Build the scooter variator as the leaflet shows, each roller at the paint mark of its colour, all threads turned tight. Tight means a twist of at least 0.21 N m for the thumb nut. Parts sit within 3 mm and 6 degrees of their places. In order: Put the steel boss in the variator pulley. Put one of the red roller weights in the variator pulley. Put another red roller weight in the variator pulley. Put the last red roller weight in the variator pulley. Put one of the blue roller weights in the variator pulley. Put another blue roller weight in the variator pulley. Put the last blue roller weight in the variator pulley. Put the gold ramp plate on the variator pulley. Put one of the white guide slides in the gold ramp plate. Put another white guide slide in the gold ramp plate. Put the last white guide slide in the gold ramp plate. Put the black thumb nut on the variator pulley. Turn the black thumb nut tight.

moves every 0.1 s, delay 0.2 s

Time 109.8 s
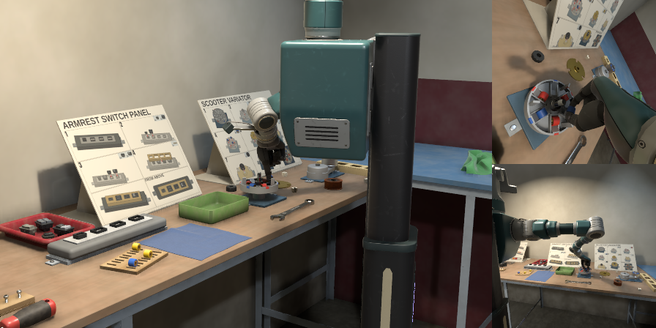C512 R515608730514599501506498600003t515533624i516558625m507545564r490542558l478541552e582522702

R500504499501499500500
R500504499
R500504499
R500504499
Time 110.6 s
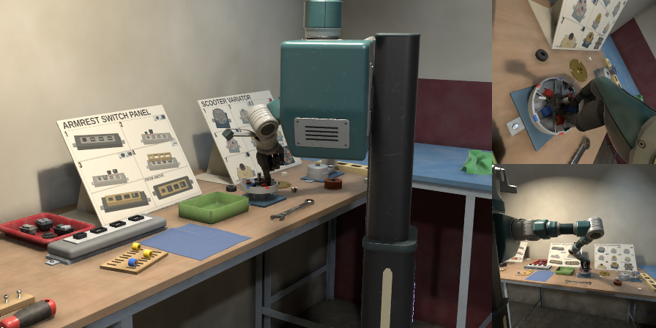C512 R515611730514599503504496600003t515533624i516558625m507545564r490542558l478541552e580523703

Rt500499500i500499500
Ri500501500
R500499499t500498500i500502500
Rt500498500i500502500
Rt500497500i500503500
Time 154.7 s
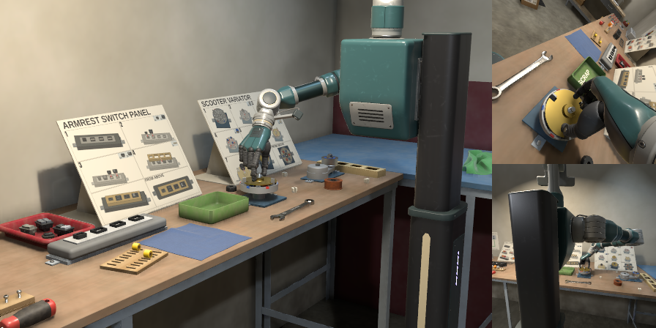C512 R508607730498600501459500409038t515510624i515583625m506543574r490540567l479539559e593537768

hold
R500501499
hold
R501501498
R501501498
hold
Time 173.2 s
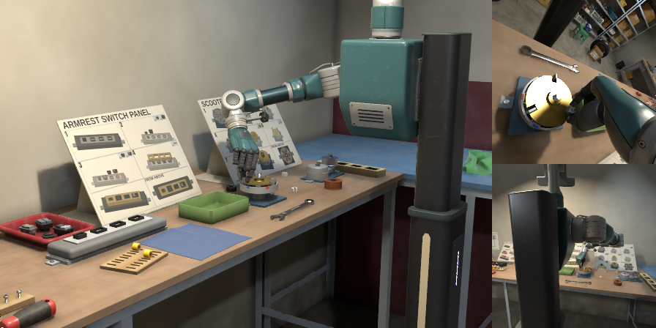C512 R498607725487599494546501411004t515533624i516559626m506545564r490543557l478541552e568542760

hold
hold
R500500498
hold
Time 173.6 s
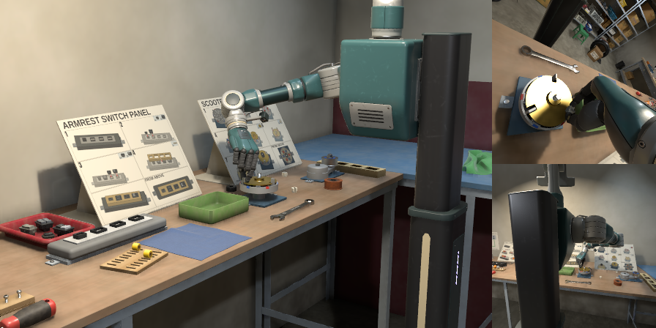C512 R498607725487599494546501411004t515533624i516559626m506545564r490543557l478541552e568542760

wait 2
R500498498
R500497499
hold
R500500498
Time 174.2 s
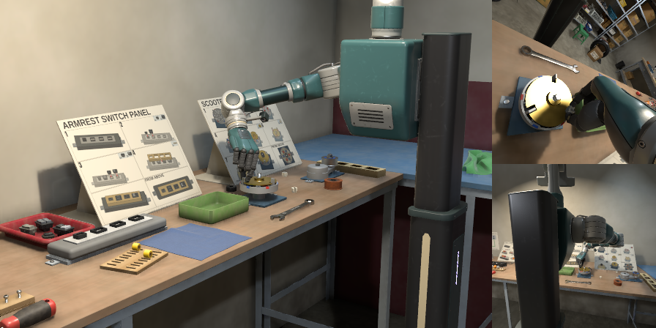C512 R498607725487599494546501411004t515533624i516559626m506545564r490543557l478541552e568542760

R500502498
R500503498
hold
hold
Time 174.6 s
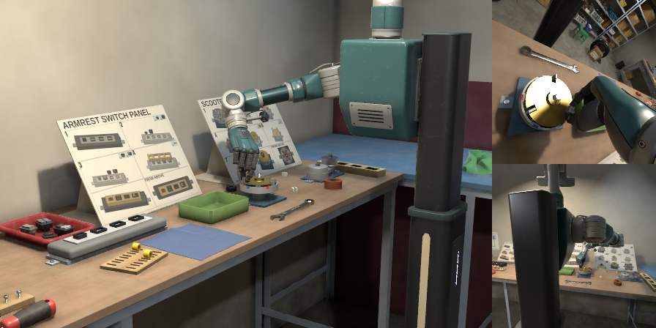C512 R498607725487599494546501411004t515533624i516559626m506545564r490543557l478541552e568543760

R500500499
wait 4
R500500498
hold
hold
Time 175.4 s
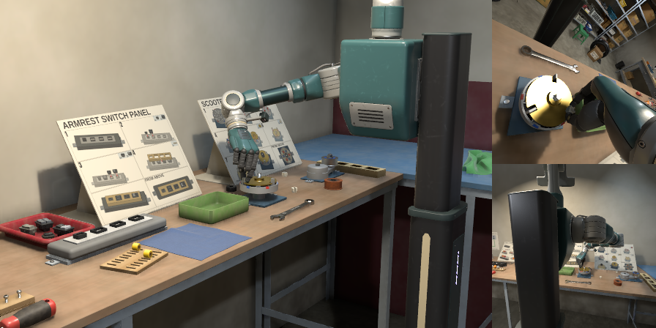C512 R498607725487599494546501411004t515533624i516559626m506545564r490543557l478541552e568543760

R500500497
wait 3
R500499497t500505499i501495499
Rt500501500i500499500
R500498498t500499500i500501500
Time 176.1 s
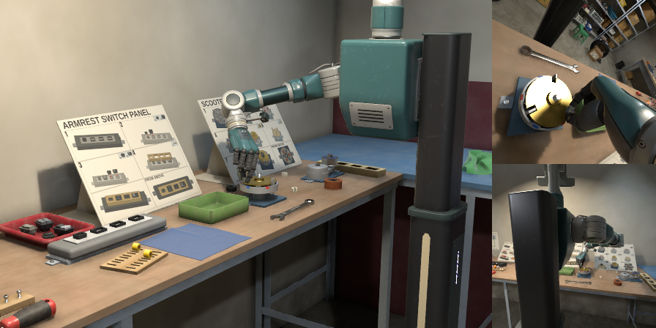C512 R498607725487599494546501411004t515533624i516559626m506545564r490543557l478541552e568543760

Rt500499500i500502500
Rt499498500i499503500
Rt499498500i499503500
Rt499496499i499506499m500500502r500500502l500499501
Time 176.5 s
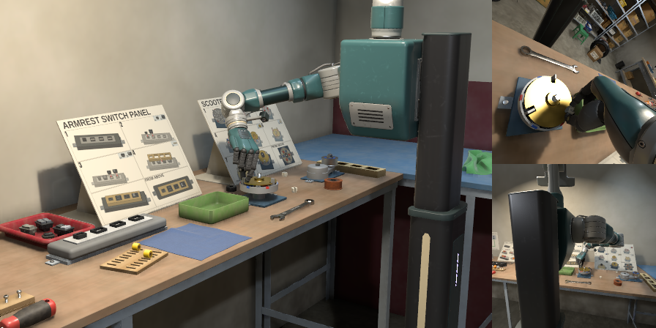C512 R498607724487599494546501411007t516530625i516560626m506545564r490543557l478541552e568542760

Rm500501504r500500504l500500503
Rt500499500i500503500m500499506l500499504
R501497499t500499500i500503500m500500504r500498506l500499502
R503487500500503500500r500498504l501498504
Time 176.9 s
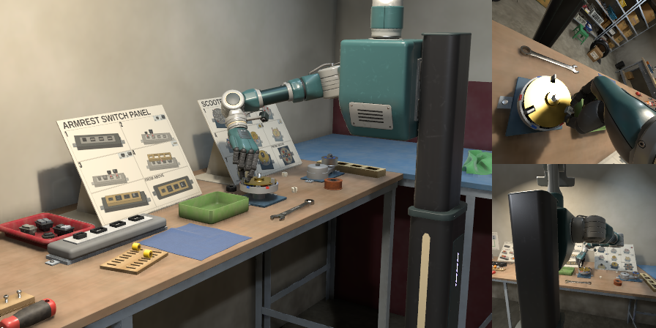C512 R498607724487599494546501411014t515527624i515566625m506545567r490542560l478541554e568542760

R507476503500507500500m500500502r500498503
R516476510501517499500m500500502r500500502l501499504
R523483516501526497500m500500502
R527492519501530497500m500500502e550491515
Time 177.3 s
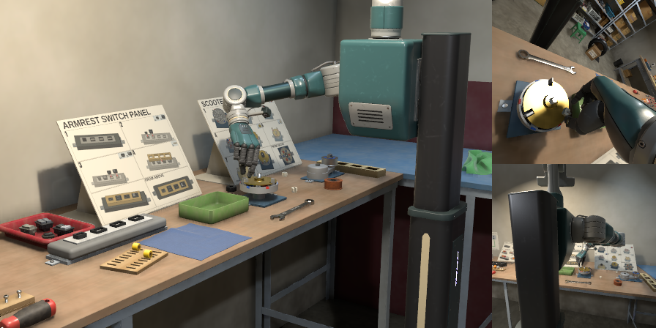C512 R500601726487599495539501408015t515526624i515568625m507545571r490540565l479539558e574539763

R528497519500531497500e551491512
R528500518500532497500
R527500518500532497500m500500501
R527500519499531497500
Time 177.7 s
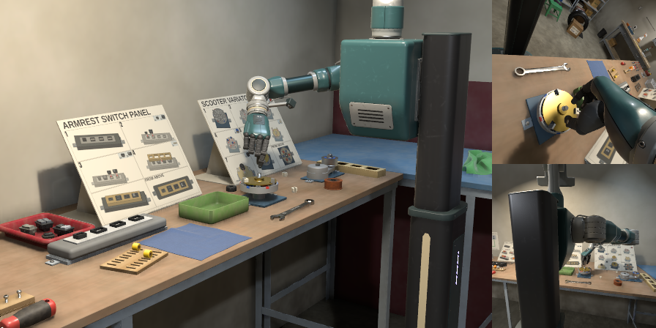C512 R511597735490600501496500400015t515526624i515568625m507544573r490541566l479539560e595536769

R527499519499531497500m500499501
R528500520499531497500
R528500519499531497500
R527502519498532498500
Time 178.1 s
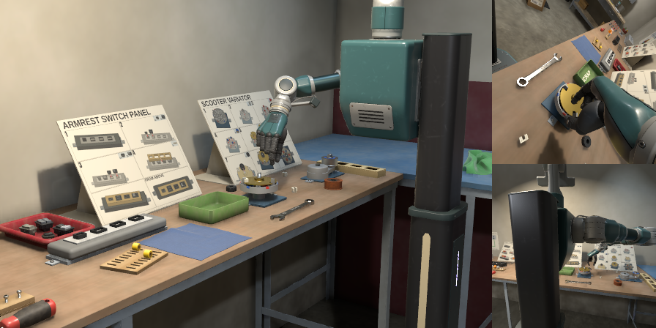C512 R523597744495600502453500412015t515526624i515568625m507544574r490541566l479539560e616534769

R526506519498531498500
R523519516499525498500
R517532511499519499500e517499494
R509534505500510499500
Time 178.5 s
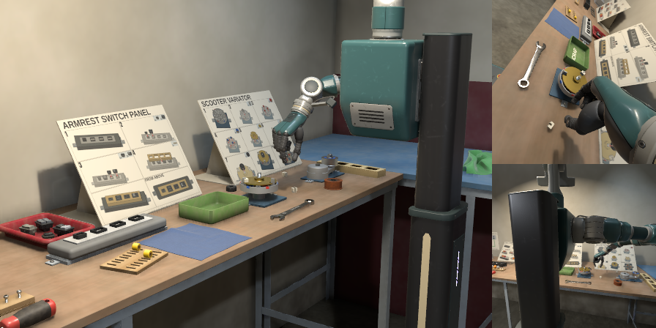C512 R533599752499600501422499437014t515526624i515568625m507543574r490541566l479539560e630532766

R503527502
R500515498
R500505498
hold
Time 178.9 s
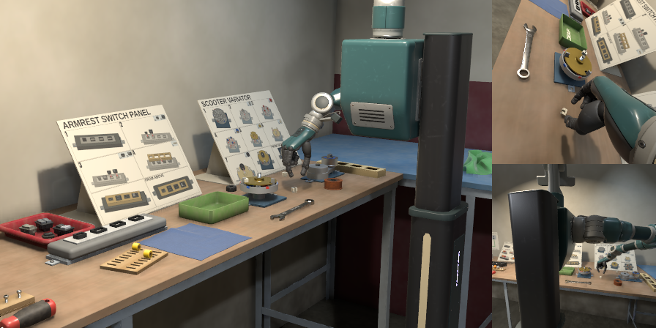C512 R537612755500600500412500452014t515526624i515568625m507543574r490541566l479539560e632533765

hold
R496509499500500501500
R492518500500500502500
R494522500
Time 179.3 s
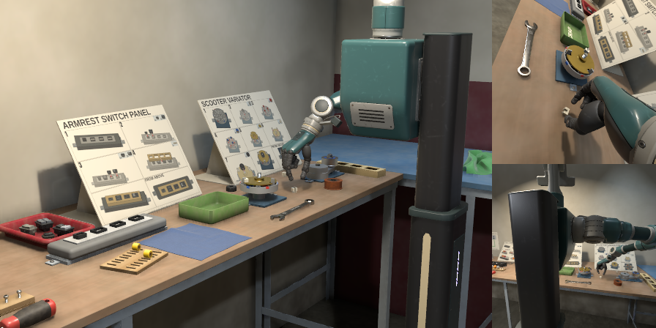C512 R537613755500600500412500452014t515526624i515568625m507543574r490541566l479539560e632534765

R498519499
R501512498
hold
hold
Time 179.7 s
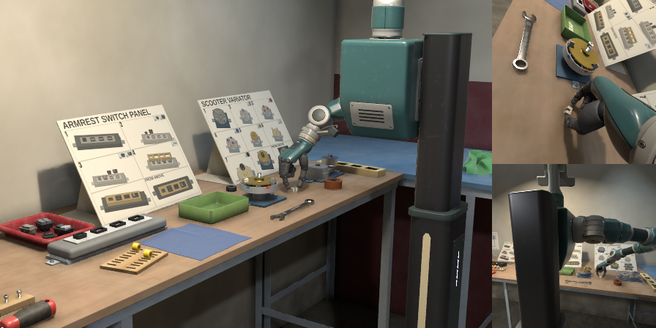C512 R535622756499600500413499452014t515526624i515568625m507543574r490541566l479539560e628537765

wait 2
Rt500502500i500498500
Rt500507500i500492500
Rt500501500i500497500
Rt501505499i501494499m500500499r500500499l500501499
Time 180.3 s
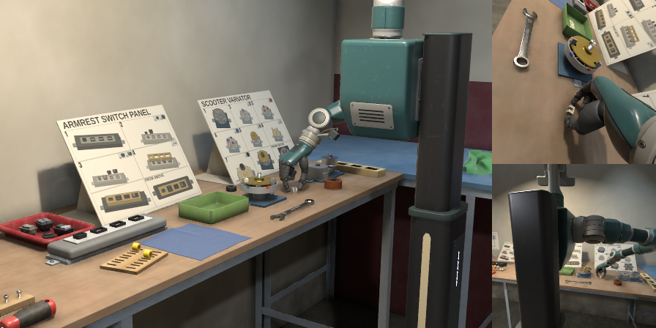C512 R535622756498600500412498452013t515527624i515567625m507543574r490541566l479539560e628537765

Rt500502500i500497500m499500501r500499500l500501500
Ri500496500
Rt500502501i500497501l500500501
Rt500501500i500498499
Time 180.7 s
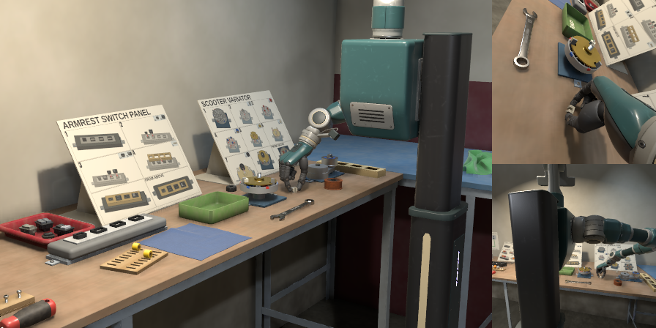C512 R535622756498600500412498452006t515532624i515561625m506543574r490540566l479539559e629537765

Rt501505498i501495498m500500497r500501498l500500498
Rt501506498i501494498r500500497
R500498499t501508498i501493498l501500497
R500488498m500500497r500500497l501501497
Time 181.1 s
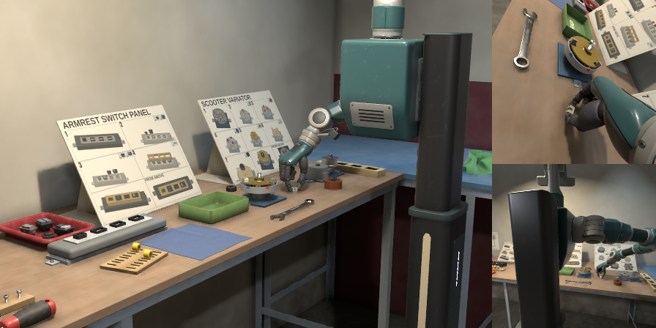C512 R535622756498600500412498452004t515532624i516560625m506543573r490540565l479539559e629537765

R499476498m500500497r500500497
R499461498m500500497l500500498
R498451496501498500500m500500497r500500497l500500498
R490454483500493500500
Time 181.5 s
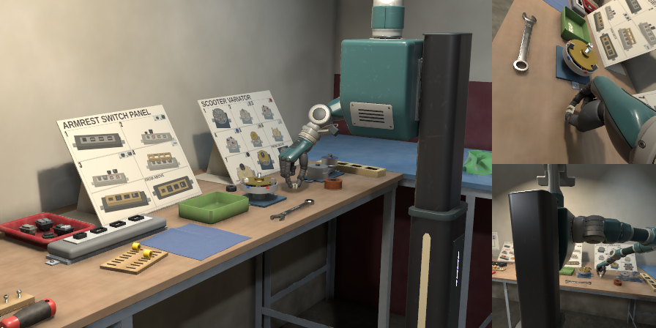C512 R535616755498600500412498452004t515533624i516559625m506544570r491540561l479540555e631534765

R481464468500487499500m500500497r499501498l500501498e481493507
R473480457500482499500
R470491452500479499500
R472499450499479499500m500501498r500501499
